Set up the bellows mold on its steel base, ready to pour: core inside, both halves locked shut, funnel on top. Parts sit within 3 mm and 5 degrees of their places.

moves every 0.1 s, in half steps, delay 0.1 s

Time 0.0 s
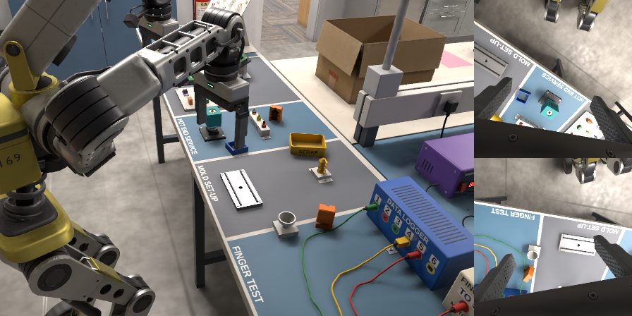C536 R496613423500600500433500575110e454570366 L456609493500600500433500574110e396567531

hold
B501500497
B502500491
B504500482
B506500472
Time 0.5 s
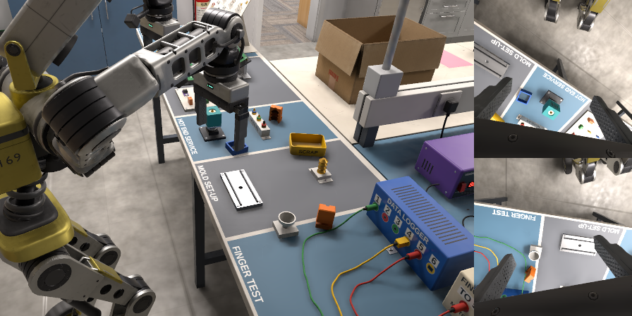C536 R496613421500600500435500576110e453570365 L458609492500600500434500576110e398567531

B508500463
R499500498 B510499455
B512499447
L501500497 B514499440
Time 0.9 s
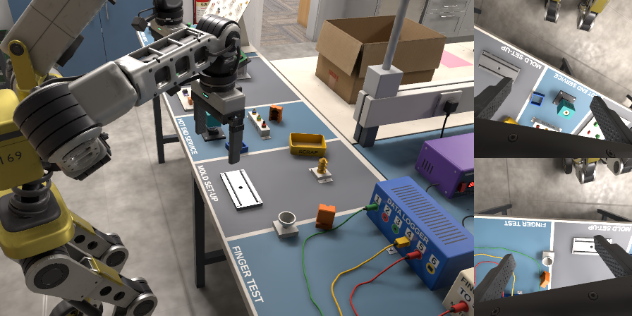C536 R495613410500600500444500583110e446570360 L465609485500600500444500583110e409567531

B515500434
B516499429
R499500498 B516499425
B517499422
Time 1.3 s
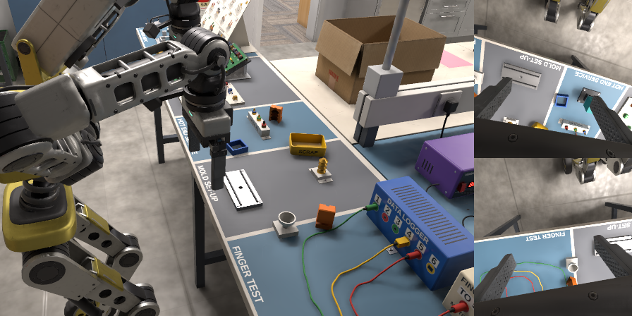C536 R490613392500600500462500593110e433571353 L476609471500600500462500593110e430567528

B518499420
L500500500 B518498420
B518498420
B518499421
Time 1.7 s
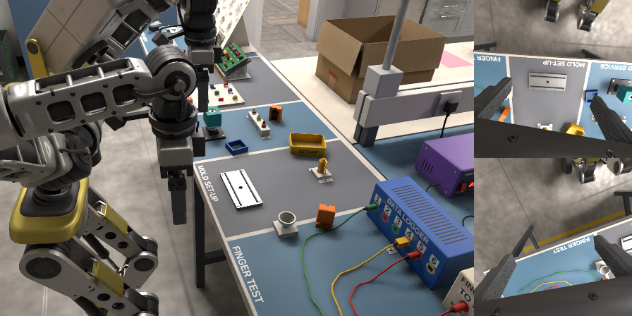C536 R479613372500600500486500599110e414571348 L485609452500600500486500599110e454567519

B517499423
B516499427
B515499431
B514499437
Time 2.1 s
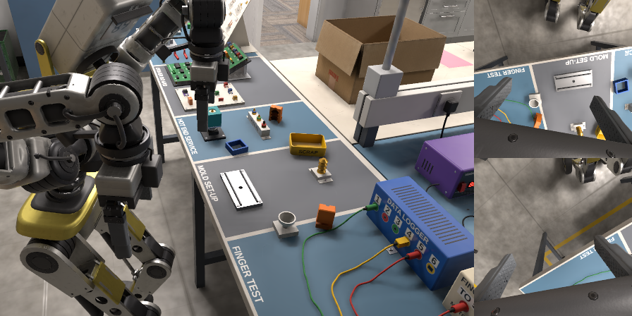C536 R465613356500600500509500600110e396571348 L489609433500600500509500600110e474567505

B513499443
B511500451
R502500499 B509500459
L501500502 B508500467
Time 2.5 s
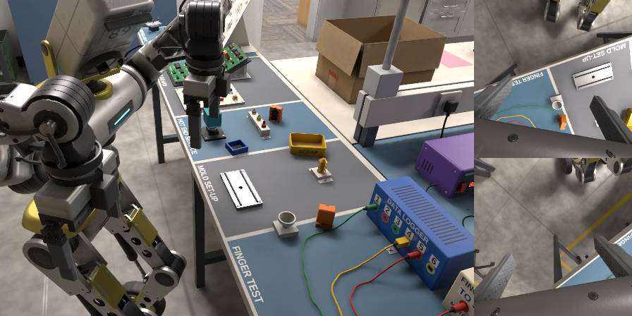C536 R453613347500600500525500597110e383571351 L489609419500600500525500597110e487567491

B506500475
R501500502 B503500485
R501500502 L501500502 B501500494
R501500502
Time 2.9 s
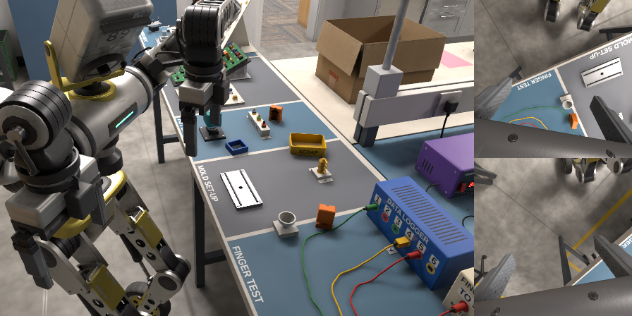C536 R448613344500600500532500595110e377571353 L489609413500600500531500595110e492567485

L501500502
hold
hold
hold
hold
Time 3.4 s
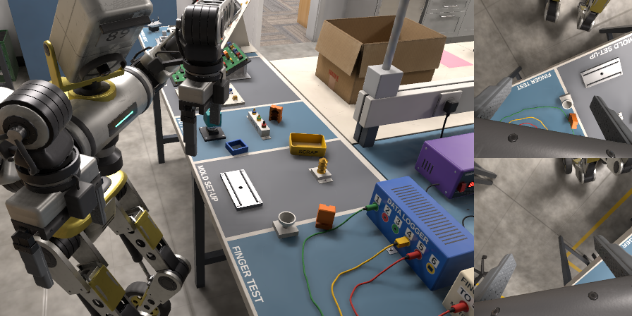C536 R448613344500600500532500595110e377570353 L489609414500600500531500595110e493567485

L517510514500500500460
L538522531500498500460
L562534549500496500460
L576542562500494500471
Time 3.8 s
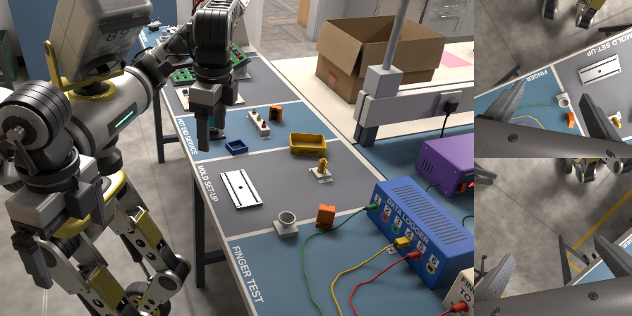C536 R448613344500600500532500595110e377570353 L494612418500600500530500595068e495568488

L584548569500492500500e534526570
L585550571500490500500e530528570
L587550570500490500500e527532565
L587550570500490500500e523534560
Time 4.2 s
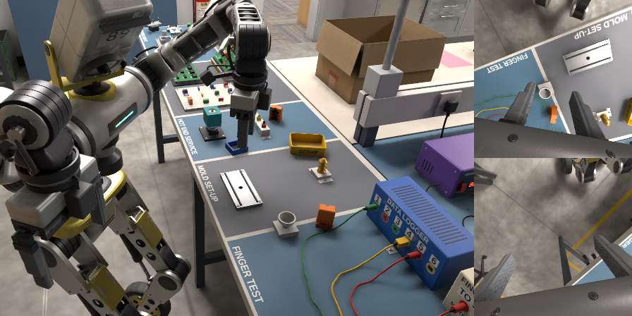C536 R448613344500600500532500595110e377571353 L512623433500600499524501597048e503574503

L587548570500488500500
L587548570502488499500
L587550570502490499500
L587550570500490500500
